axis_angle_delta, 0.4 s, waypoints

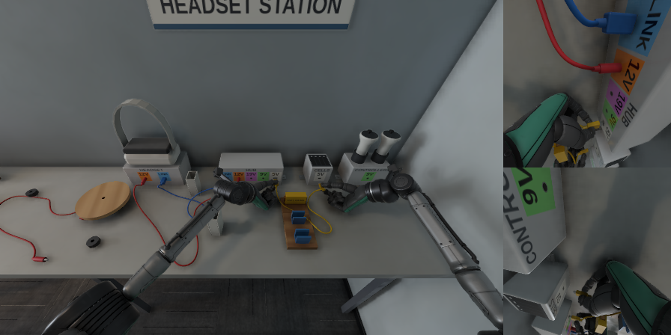R 577 -251 39, 54 84 -10, -8 -6 -99, 0, tips 16 36 124, 17 55 126, 7 44 67, -10 41 61, -22 40 54. L 591 -81 40, 62 -79 -4, 4 -2 100, 0, tips 16 -37 124, 17 -56 125, 6 -45 63, -10 -43 56, -22 -42 51. Base. Head 0 35. Camera 135 0 522, 75 0 -66, 0 -100 0

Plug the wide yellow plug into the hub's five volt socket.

right position: 0.0 0.0 0.0; thumb: 0.0 0.4 -0.1; index: 0.1 -0.4 -0.1; middle: 0.0 0.0 0.0; ring: 0.0 0.0 0.0; little: 0.0 0.0 0.0
left position: 0.3 0.0 0.0; rotation: -0.91 -0.27 0.33 0.4; thumb: 0.2 -1.7 -0.6; index: 0.2 1.7 -0.7; middle: 0.0 0.0 0.0; ring: 0.0 0.0 0.0; little: 0.0 0.0 0.0
